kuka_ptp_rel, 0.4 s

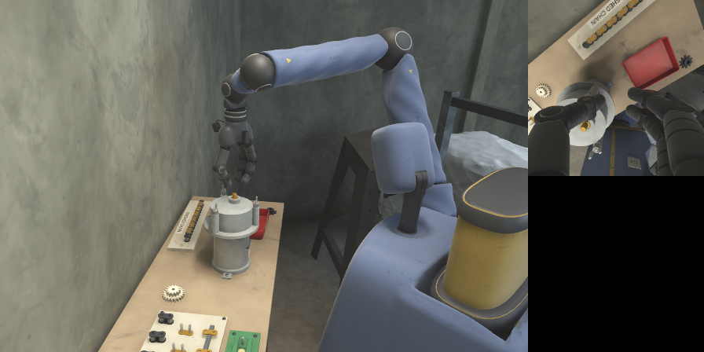R joints 153 12 -110 105 -68 57 -90, 552 85 224, 0 0 -100, 6 -100 0, 33, tips 0 -28 176, 15 27 178, -15 27 178. Torso joints 301. Base. Camera -308 811 695, 66 -65 -38, -69 -72 4

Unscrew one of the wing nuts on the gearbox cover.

PTP_REL {A1 -0.70, A2 -2.79, A3 0.70, A4 -2.70, A5 0.02, A6 0.29, A7 0.60}
GRIP(33.5)
SET_thumb({thumb_x 0.0, thumb_y 0.6, thumb_z 0.5})
